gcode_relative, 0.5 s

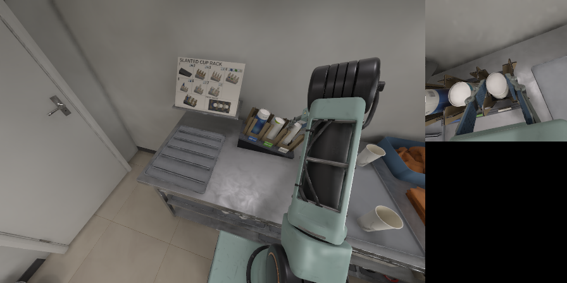R 722 -116 1051, 54 14 -83, 1 -99 -17, 51. Base. Head 17 47. Camera -5 158 1569, 65 20 -73, 29 -96 0

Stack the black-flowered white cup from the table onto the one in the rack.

G91 G1 X0.2 Y6.0 Z-24.7 A-0.4 B-0.4 C-0.2 S42.6
